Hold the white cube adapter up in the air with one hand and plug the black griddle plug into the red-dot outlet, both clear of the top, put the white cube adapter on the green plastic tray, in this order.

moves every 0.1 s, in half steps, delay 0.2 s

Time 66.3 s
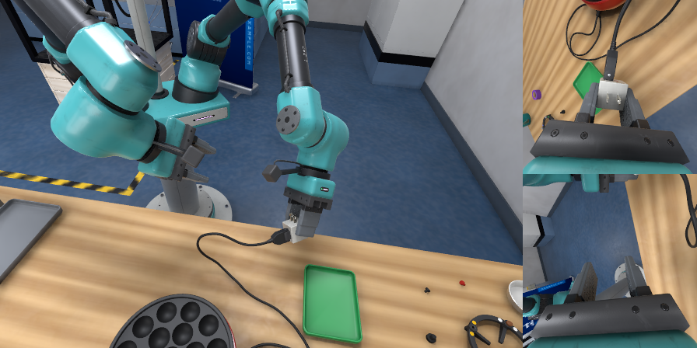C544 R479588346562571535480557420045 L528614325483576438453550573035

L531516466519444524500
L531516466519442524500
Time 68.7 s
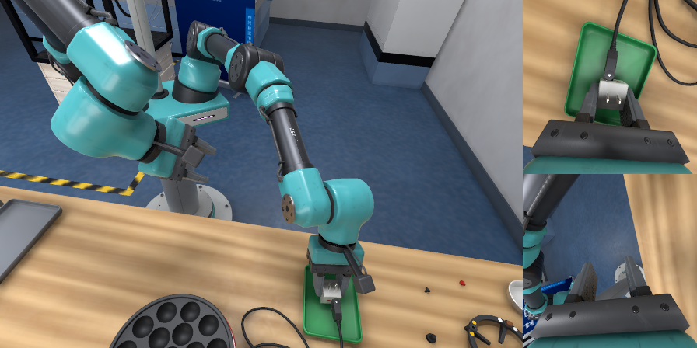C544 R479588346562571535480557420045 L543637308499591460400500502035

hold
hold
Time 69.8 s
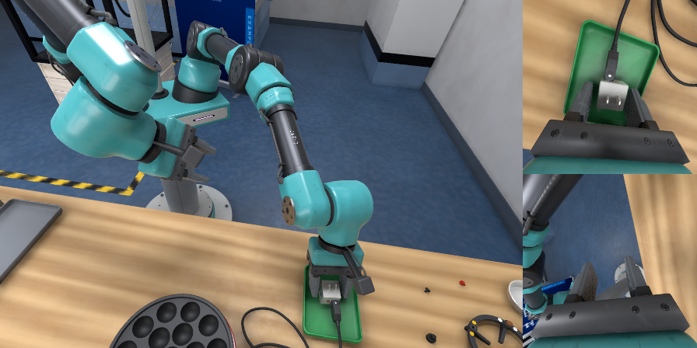C544 R479588346562571535480557420045 L543637308499591460400500502052

L501434516
L502420521
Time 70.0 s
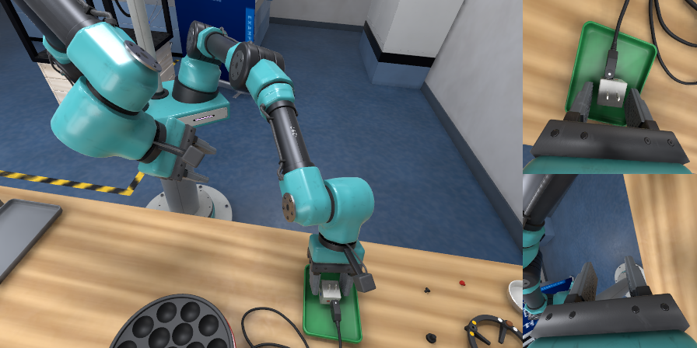C544 R479588345562571535480557420045 L543634309499591459400500502052

L500416523
L499424522
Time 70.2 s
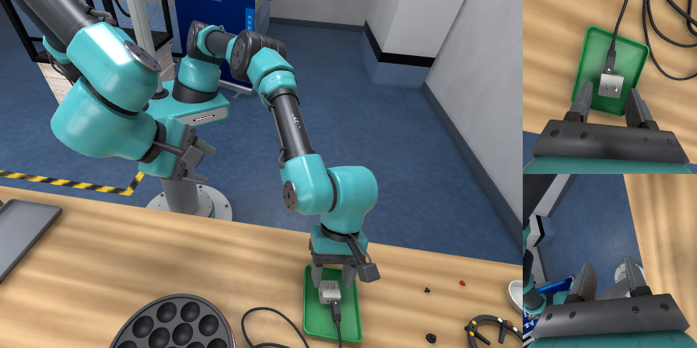C544 R479588345562571535480557420045 L543626311500591459400500502052

L498438519
L500460513
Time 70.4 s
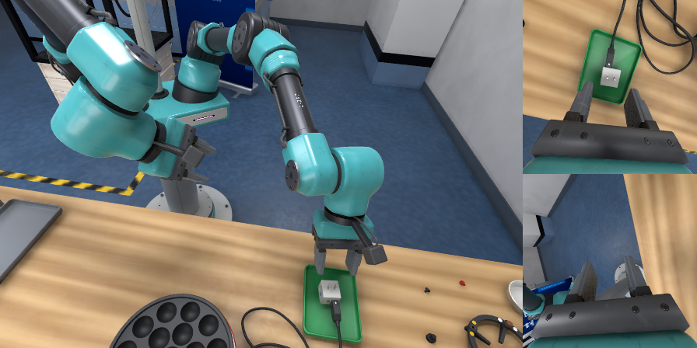C544 R479588346562571535480557420045 L544617313500591459400500502052

L502478507
hold
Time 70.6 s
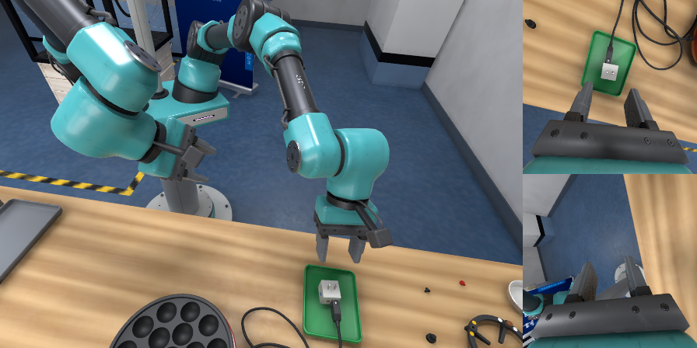C544 R479588346562571535480557420045 L543611315500591459400500502052

hold
hold
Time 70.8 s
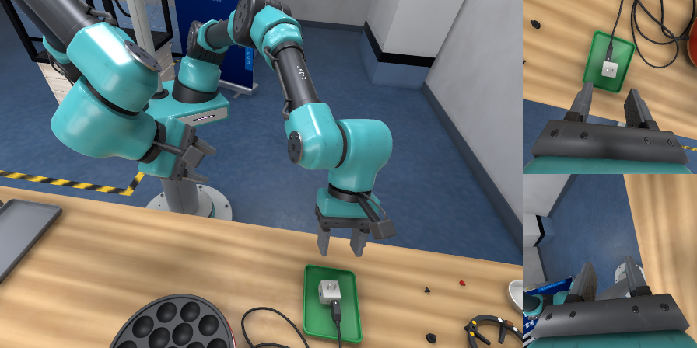C544 R479588346562571535480557420045 L544609316499591459400500502052

L500500500
hold
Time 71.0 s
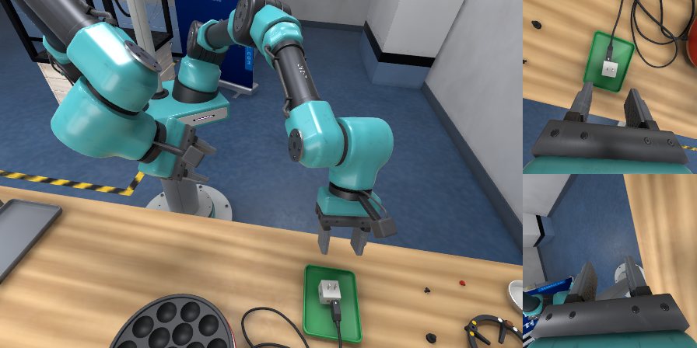C544 R479588346562571535480557420045 L544609316499591459400500502052

hold
hold
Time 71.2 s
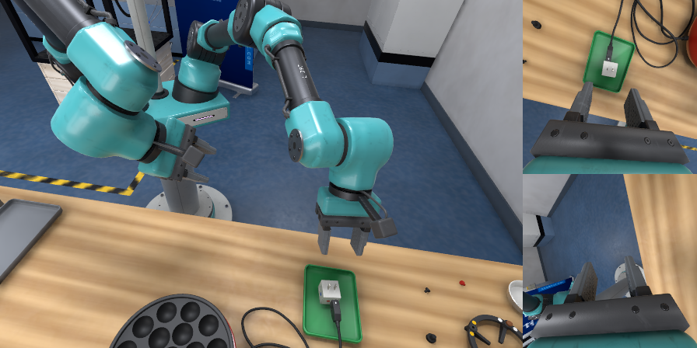C544 R479588346562571535480557420045 L544609316499591459400500502052

hold
hold
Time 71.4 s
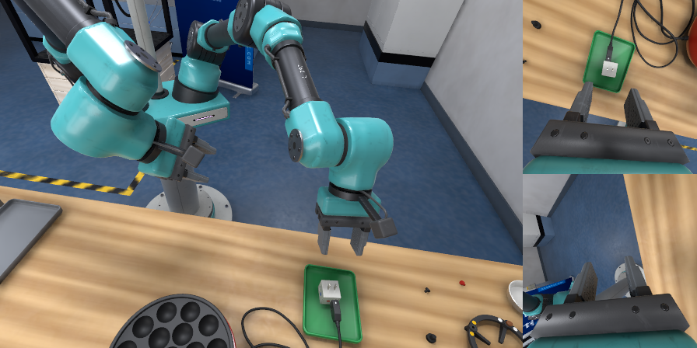C544 R479588346562571535480557420045 L544609316499591460400500502052

hold
hold
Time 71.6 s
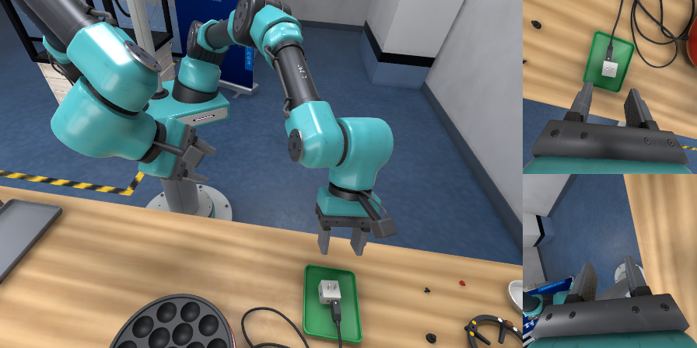C544 R479588346562571535480557420045 L544609316499591460400500502052

done
